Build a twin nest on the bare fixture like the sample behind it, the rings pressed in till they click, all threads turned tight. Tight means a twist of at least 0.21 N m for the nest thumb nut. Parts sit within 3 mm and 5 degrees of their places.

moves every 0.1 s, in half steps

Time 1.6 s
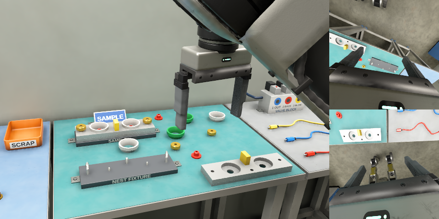C524 R602554419500600500587500549110e673512427 L525558373500600500413500451110e512495302

hold
B501500496
B505500486
B511500472
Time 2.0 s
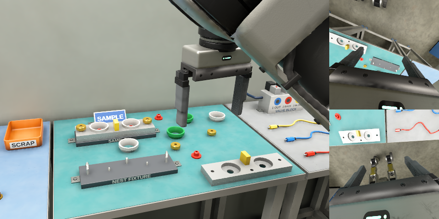C524 R604554420500600500589500546110e674512426 L526558376500600500411500454110e512495305

B516499459
R502502502 L501500504 B520499448
B523499439
R502500500 L502500502 B526499432
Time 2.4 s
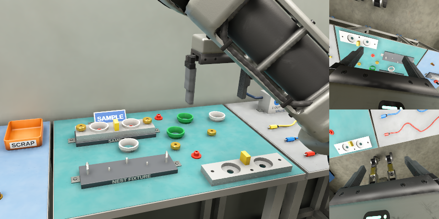C524 R618554431500600500595500531110e687512425 L533558401500600500405500469110e507495330

B528498428
B528498427
B527498429
B525498433
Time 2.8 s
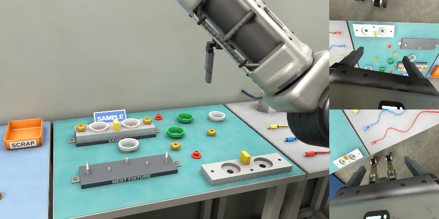C524 R637555441500600500600500509110e704512421 L548558431500600500400500491110e508495367

B522498440
B518499450
B514500462
B509500475
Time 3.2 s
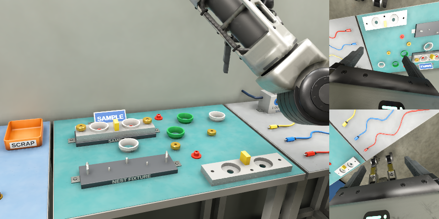C524 R651555445500600500600500495110e715512415 L562558447500600500400500505110e513495393

R498500500 L496500497 B504500489
R498500500
hold
hold
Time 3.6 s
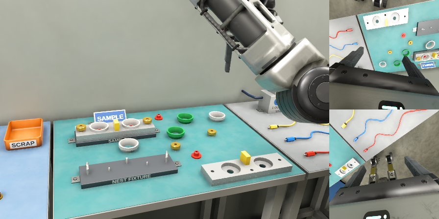C524 R652555445500600500600500494110e716512414 L562558448500600500400500506110e514495396

hold
hold
L498500500
L492498500500498500500
L484498501502496502500
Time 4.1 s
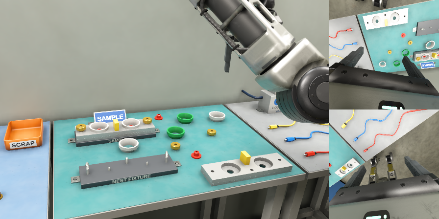C524 R652555445500600500600500494110e716512414 L561558448500600500400500505110e513495395

L473496501504494503500e491498482
L462494499504492503500e488500475
L454494497504488503500e484502468
L448494496504486503500e480506466
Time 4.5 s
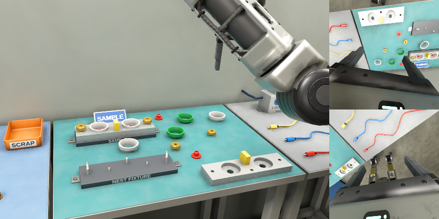C524 R652555445500600500600500494110e716512414 L554557448498600503400498499110e510496390

L442494493506486503500e477508461
L435496490506486503500e476512457
L434500485504484501500e474516454
L432504483504482499500e472522452
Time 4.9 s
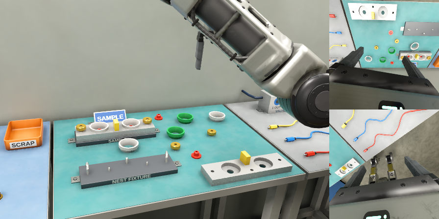C524 R652555445500600500600500494110e716512414 L540556446496600506401497487110e505498381

L433510479502484498500e472528452
L437516476500486498500e474534456
L444522475501486496500e473538458
L450528474501486496500
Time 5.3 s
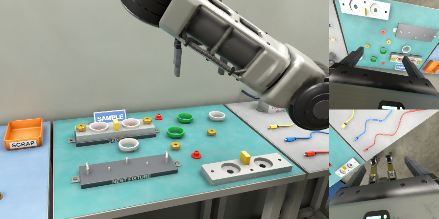C524 R652555445500600500600500494110e716512414 L526560441499600507403500476110e498506371

L458534476499490496500
L467538480497494493500e478552477
L479542482498496491500e479558482
L490546486498500491500e480562488
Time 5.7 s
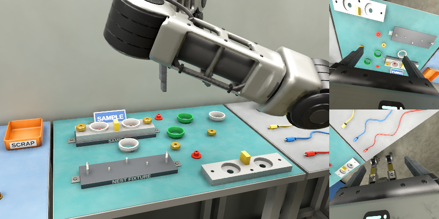C524 R652555445500600500600500494110e716512414 L519568436504600506405506470110e493518365

L500546490497504493500e484558499
L507544495497506495500e487556506
L514542501497508495500e490552512
L522540504497510495500e492552521
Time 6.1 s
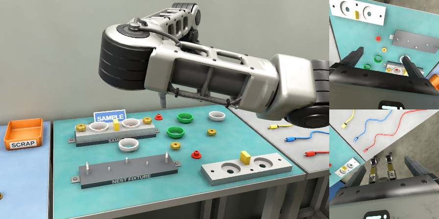C524 R652555445500600500600500494110e716512414 L520578435509600504404510474110e490530366

L527536507496514497500e495544528
L529530510496516501500e496536532
L528526511498516502500e498530532
L528522511500516502500
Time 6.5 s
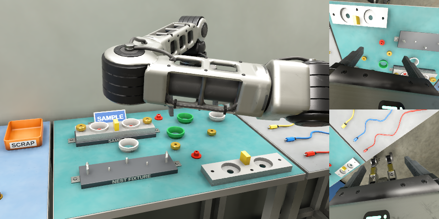C524 R652555445500600500600500494110e716512414 L526585437510600501402510485110e490539372

L528516511499516504500
L526512513499514506500e504516533
Re502494498 L522510512501514506500e505506529
Re498498498 L519508510501514506500e505502525
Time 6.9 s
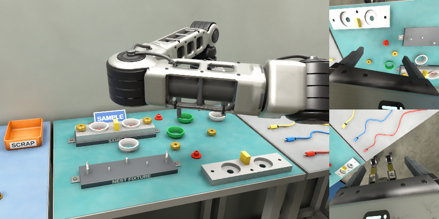C524 R652554445500600500600500494110e716511414 L532588440506600499400506496110e490542379

L517504509501512506500e504504523
L513502509501508506500e502502521
L511502506501506504500e503500519
L507502505501506504500e503500515
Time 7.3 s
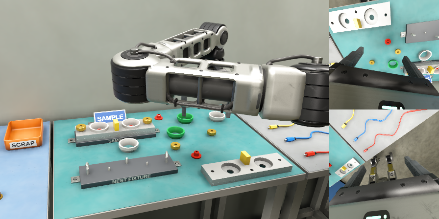C524 R652555445500600500600500494110e716511414 L535589442501600500400501504110e491543384

Le502498509
L502500500500502502500
hold
hold
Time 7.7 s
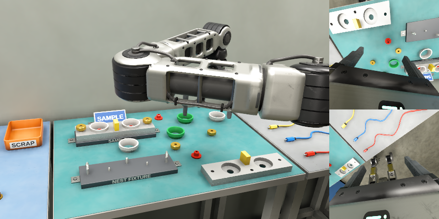C524 R652555445500600500600500494110e716511414 L535589442500600500400500506110e492542385

L494518499500500498460
L488538498500500498460
L482558497500500500460
L480572496500500500462
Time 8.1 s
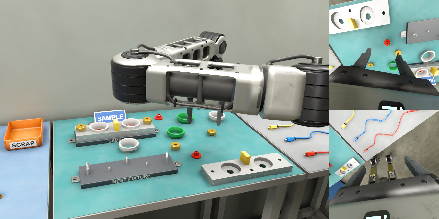C524 R652555445500600500600500494110e716511414 L533596442500600500400500506070e491543383

L482576497
L488570498
L496552499
L500534500
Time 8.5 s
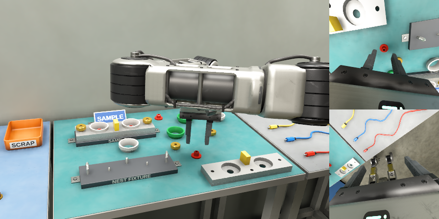C524 R652555445500600500600500494110e716511414 L530611441500600500400500506042e491545382

L500520500
L500508500
L500502500
hold
hold
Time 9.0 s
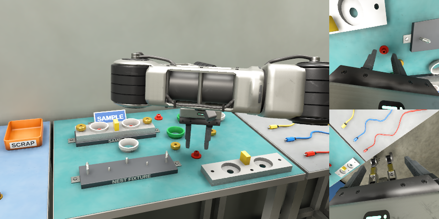C524 R652555445500600500600500494110e716511414 L530614441500600500400500506042e491545382

L500500500
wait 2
L502514498
L502526498
L500528498
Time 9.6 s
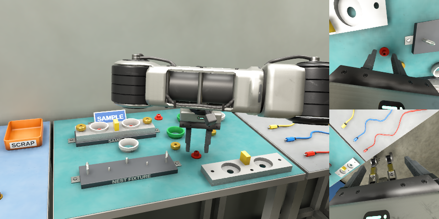C524 R652555445500600500600500494110e716511414 L531618441500600500400500506042e491546383

L500524498
L500514498
hold
L500500500
L500500500500500500467
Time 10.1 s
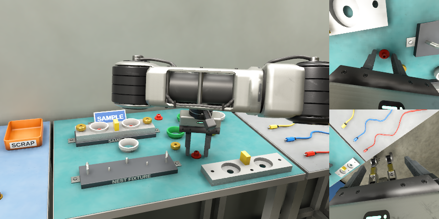C524 R652555445500600500600500494110e716511414 L531620441500600500400500506042e491546383

hold
hold
hold
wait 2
L500478500
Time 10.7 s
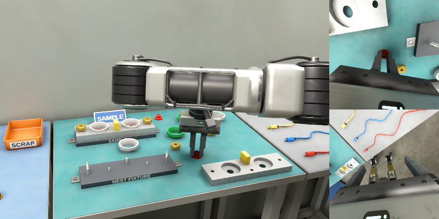C524 R652555445500600500600500494110e716511414 L531620440500600500400500506015e491546383

L500454500
L498434500
L493424497
L467434481
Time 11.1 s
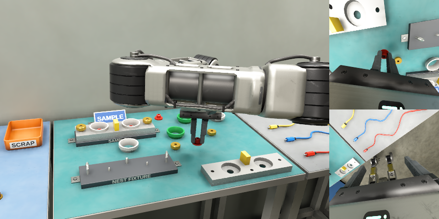C524 R652555445500600500600500494110e716511414 L530607440500600500400500506015e491544380

L437456466
L415480455e491476417
L405498451e498482416
L404506449
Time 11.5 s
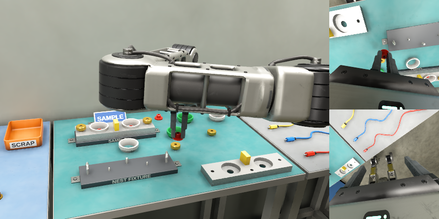C524 R652555445500600500600500494110e716511414 L513601431501600500400501506015e489539364

L407510452
L426528461
L448544474
L472544487
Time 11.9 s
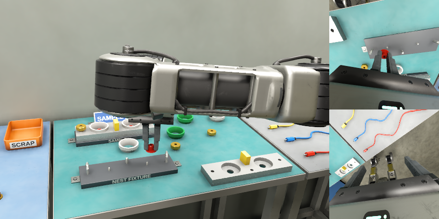C524 R652555445500600500600500494110e716511414 L497607423501600500400501506015e491535353

L491534494
L500520500
L502510502
hold
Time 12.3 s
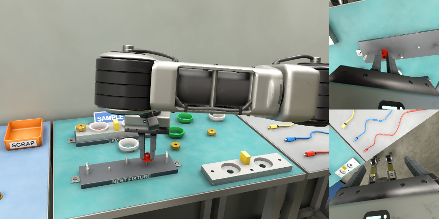C524 R652555445500600500600500494110e716511414 L496612422500600500400500506015e491535354

L500502500
hold
hold
hold
L500510500
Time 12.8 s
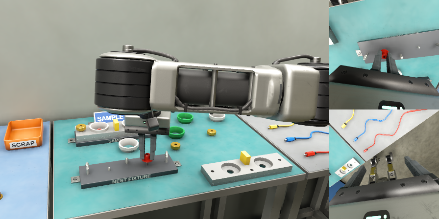C524 R652555445500600500600500494110e716511414 L496612422500600500400500506015e490535354

L500520500
L498522500
L498518500
L500510500
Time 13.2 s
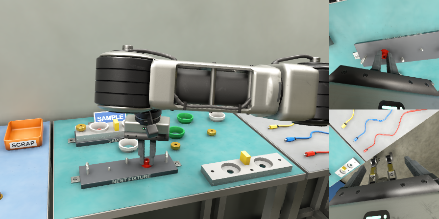C524 R652555445500600500600500494110e716511414 L495617422500600500400500506015e490536355

hold
hold
L502502500500500500515
hold
hold
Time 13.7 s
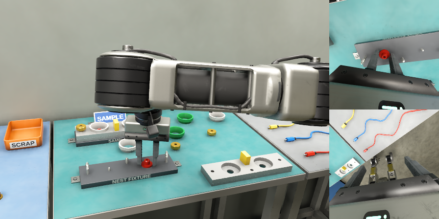C524 R652555445500600500600500494110e716511414 L496617422500600500400500506030e490536355

hold
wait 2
L500482500
L500462502500500500512
L499442506e502502488
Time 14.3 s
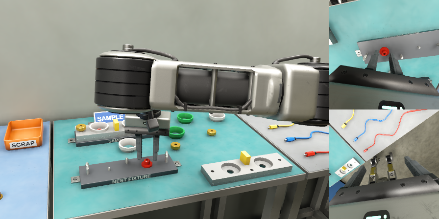C524 R652555445500600500600500494110e716511414 L496611423500600500400500506030e490535354

L501434518502498500500e500506498
L503450549502492498500e494514531
L505474580504486499500
L506492597506484501500
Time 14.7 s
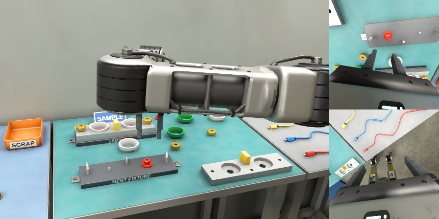C524 R652555445500600500600500494110e716511414 L496602436501600503400501498042e490538360

L505500601506484501500
L505502601506484501500
L507502603506484501500
L507504603506484501500
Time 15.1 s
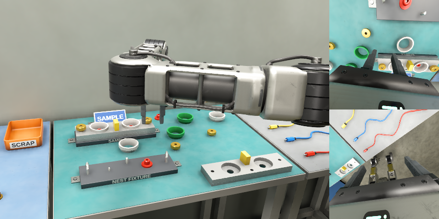C524 R652555445500600500600500494110e716511414 L498602458500600506401501486042e491543380

L505502603508486501500
L503502600508484501500
L505502601508484501500
L505502603506484503500e548506591
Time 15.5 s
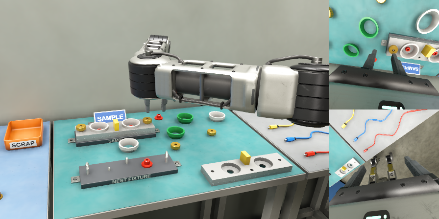C524 R652555445500600500600500494110e716511414 L499603480498599511403501474042e498547400

L503502600506484503500
L502502594507486503500
L503504580507488503500
L500510553504492503500
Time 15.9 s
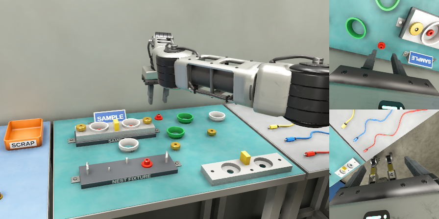C524 R652555445500600500600500494110e716511414 L501604499495599514406501465042e511548418

L497518524
L497516507
L499508504502500500500
hold
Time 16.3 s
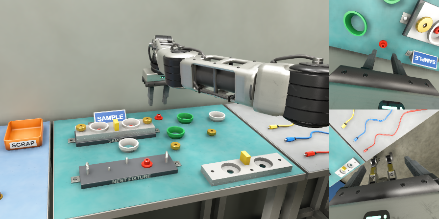C524 R652555445500600500600500494110e716511414 L500607501495599514407500464042e515549422

hold
L498502500
hold
hold
hold
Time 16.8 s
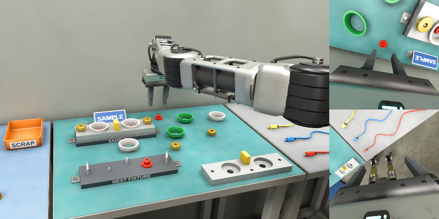C524 R652555445500600500600500494110e716511414 L500607501495599514407500464042e515549422

L504516501
L508534501
L508544500
L504544499
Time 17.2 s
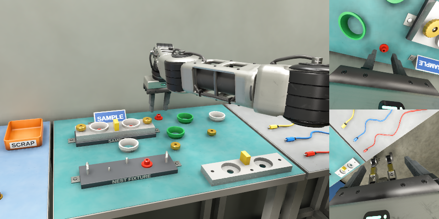C524 R652555445500600500600500494110e716511414 L501614501495599514407500464042e516552422

L502538500
L502530502
L502518500
hold
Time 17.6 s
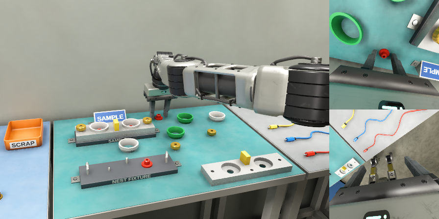C524 R652555445500600500600500494110e716511414 L502620501495599514407500464042e518555423

hold
L498500500500500500467
hold
hold
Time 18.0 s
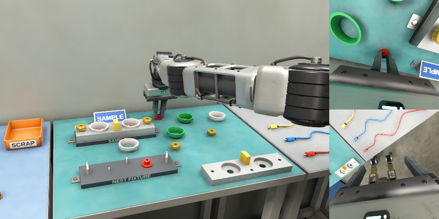C524 R652555445500600500600500494110e716511414 L501620501495599514407500464015e518555423

hold
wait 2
L502480500500500500504
L502458500
L498436500
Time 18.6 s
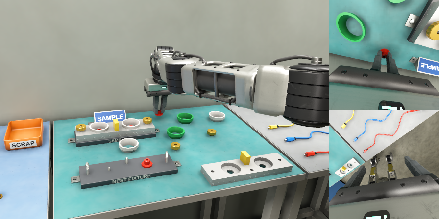C524 R652555445500600500600500494110e716511414 L502614501495599515407500464015e516553422

L497426495e482462488
L491430474
L482446446
L472472421
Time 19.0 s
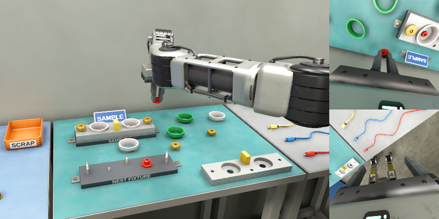C524 R652555445500600500600500494110e716511414 L499600493494599515407500464015e508547415

L467492408
L466502402
L468504400
L466504400
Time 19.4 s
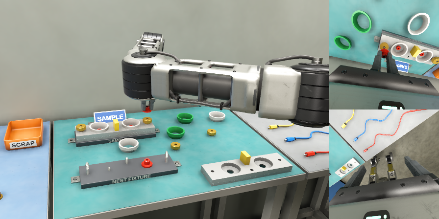C524 R652555445500600500600500494110e716511414 L491600472494599515407500464015e495546394

L466504402
L465502404
L466502402
L466504402
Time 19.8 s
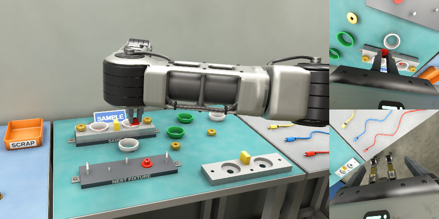C524 R652555445500600500600500494110e716511414 L484601450495599515407500464015e490541373

L466504402500500500500e499478410
L465502404e507480412
L467502404e512480415
L468504402e518480414
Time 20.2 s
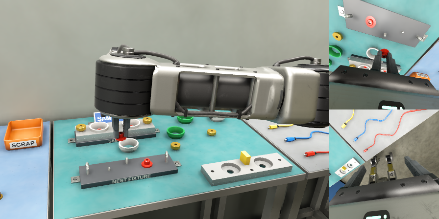C524 R652554445500600500600500494110e716511414 L476601429495599515407500464015e491536353

L469508409e520486426
L475526428
L484542454
L492542478
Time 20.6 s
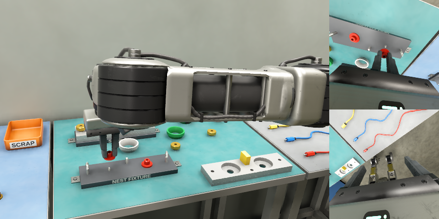C524 R652555445500600500600500494110e716511414 L472608415495599515407501464015e494533341

L495532493
L498518500
L500508500
L500504500
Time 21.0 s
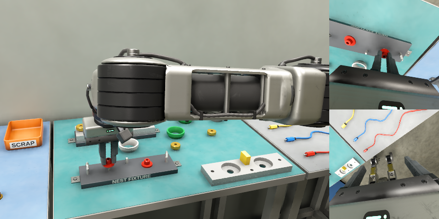C524 R652555445500600500600500494110e716511414 L471611415495599515407500464015e494534341

hold
hold
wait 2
L502512500
L502522500
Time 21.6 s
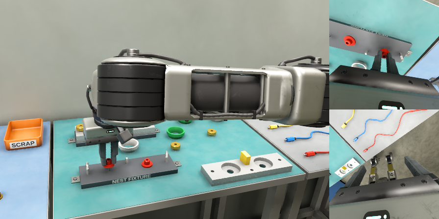C524 R652555445500600500600500494110e716511414 L471612415495599515407500464015e494534342

L502522502
L500520500
L500512500
hold
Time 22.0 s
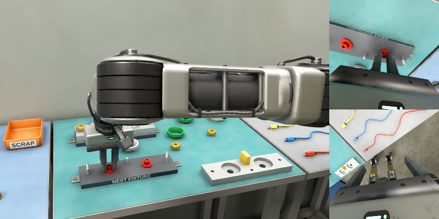C524 R652555445500600500600500494110e716511414 L471616415495599515407500464015e493534343

hold
L500502500500500500515
hold
hold
hold
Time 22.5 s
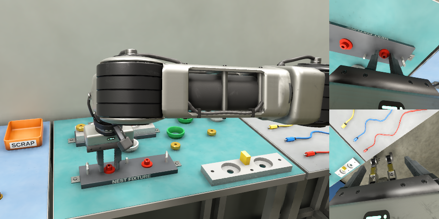C524 R652555445500600500600500494110e716511414 L471617415495599515407500464030e493534343

hold
hold
L500482500
L502460500500502500510
L512440500500510500500
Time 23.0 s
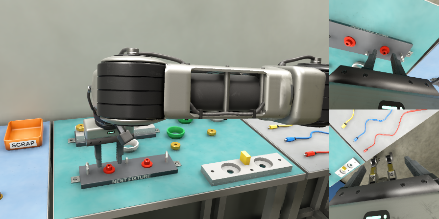C524 R652555445500600500600500494110e716511414 L472611415495599515406500465040e494533342

L526432503498524500500e508496479
L551452508496552499500e505502487
L579480513496576499500e500502500
L591496513496588499500e497504507
